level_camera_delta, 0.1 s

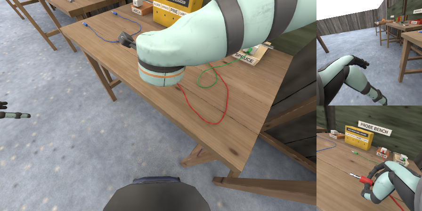R 3 252 301, -34 86 37, 67 -6 74, 4, tips 14 27 90, 17 49 92, 6 37 53. L -437 306 166, 19 81 55, 93 3 -37, 81, tips 13 10 103, 18 -89 104, 3 -89 105. Base. Camera 357, 1 85 52, 100 -1 0

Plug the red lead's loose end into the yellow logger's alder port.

R501500499500500500496t501509496i500491495m500500501 L501499499 B503504499
